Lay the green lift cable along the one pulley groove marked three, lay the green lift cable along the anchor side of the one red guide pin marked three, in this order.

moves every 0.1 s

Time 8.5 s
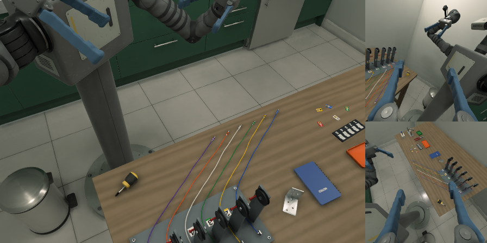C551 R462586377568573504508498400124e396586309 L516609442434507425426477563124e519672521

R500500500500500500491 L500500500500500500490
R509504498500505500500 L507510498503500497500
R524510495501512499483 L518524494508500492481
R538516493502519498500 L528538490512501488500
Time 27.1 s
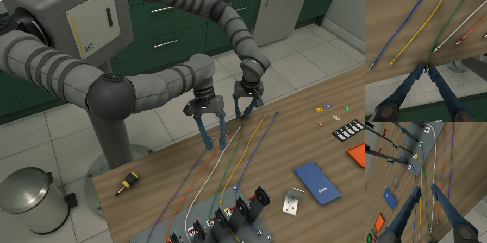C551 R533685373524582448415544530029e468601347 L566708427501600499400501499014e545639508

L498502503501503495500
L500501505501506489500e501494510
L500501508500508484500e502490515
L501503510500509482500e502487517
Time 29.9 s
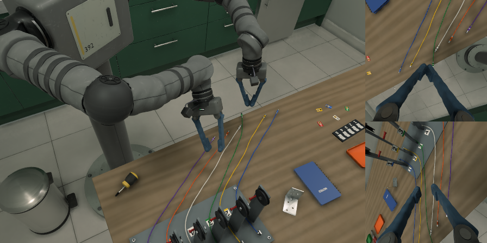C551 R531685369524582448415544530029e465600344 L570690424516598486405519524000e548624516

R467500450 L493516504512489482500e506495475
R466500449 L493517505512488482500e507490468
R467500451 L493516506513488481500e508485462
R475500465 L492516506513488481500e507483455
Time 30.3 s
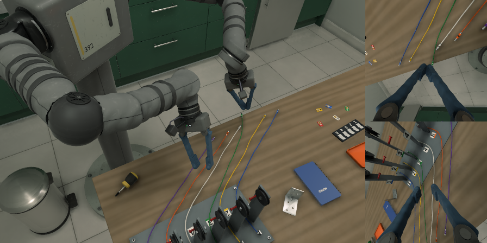C551 R520685353524582448415544530029e453598330 L568695426536593501408535516000e550622507

R486500481 L492516506513489481500e506478448
L492516506513489482500e503474440
L493515506513488482500e499474434
L494514506513488481500e494480430
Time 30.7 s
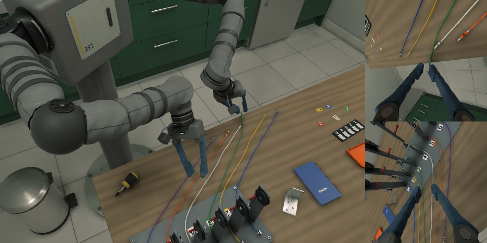C551 R516685348524582448415544530029e448598326 L565701427553583519415551511015e551615489

L495514507512489482500e490488433
L501515507509492487500e490494452
L508516508e494497473
L512516509502498497500e497499490
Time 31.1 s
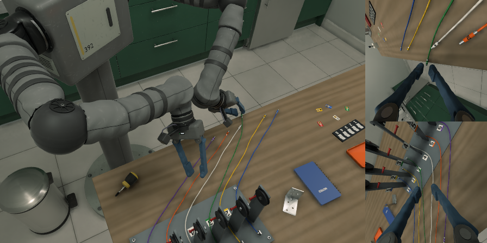C551 R516685348524582448415544530029e448598326 L565706430563571533423564509015e548612472

L512514508e499500498
L507510504e499499498
L501505500e499497496
L497502498e499496494
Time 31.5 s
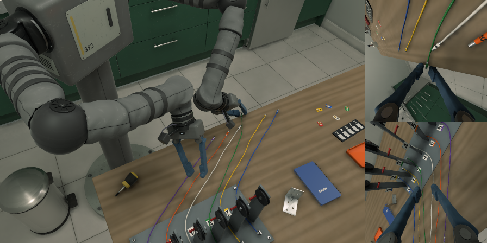C551 R516685348524582448415544530029e448598326 L568709431563570534424564509015e548611471

L494501497
L493500496
L492500496
L494500497
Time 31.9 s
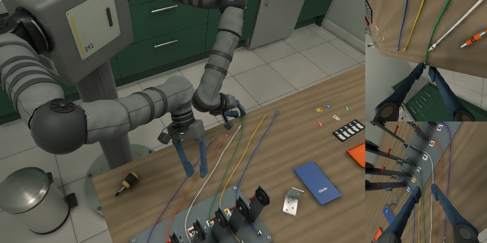C551 R516685348524582448415544530029e448598326 L566709430563570534424564509016e547611469

hold
hold
hold
hold
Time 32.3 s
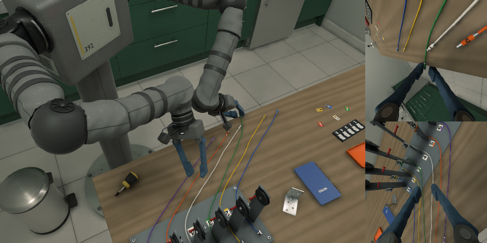C551 R516685348524582448415544530029e448598326 L565709430563570534424564509016e547611468

hold
hold
L498500500502498497500
L497500499503496495485
